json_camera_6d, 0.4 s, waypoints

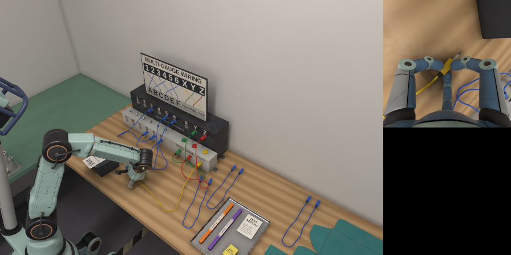R -291 248 1532, -35 45 82, 23 -81 54, 16, tips 0 -16 132, 15 8 131, -13 9 132. Base. Camera 1186, -3 -76 -65
{"arm": {"position": [-0.291, 0.248, 1.532], "rotation": [-0.907, -0.381, -0.181, 0.231, -0.808, 0.541], "gripper": 0.016, "thumb": [0.000, -0.016, 0.132], "index": [0.015, 0.008, 0.131], "middle": [-0.013, 0.009, 0.132]}, "base": [0.000, 0.000, 0.000]}

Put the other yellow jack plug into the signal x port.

{"arm": {"position": [-0.282, 0.216, 1.491], "rotation": [-0.908, -0.378, -0.181, 0.230, -0.809, 0.540], "gripper": 0.001, "thumb": [0.000, -0.012, 0.130], "index": [0.012, 0.007, 0.131], "middle": [-0.009, 0.004, 0.129]}, "base": [0.000, 0.000, 0.001]}
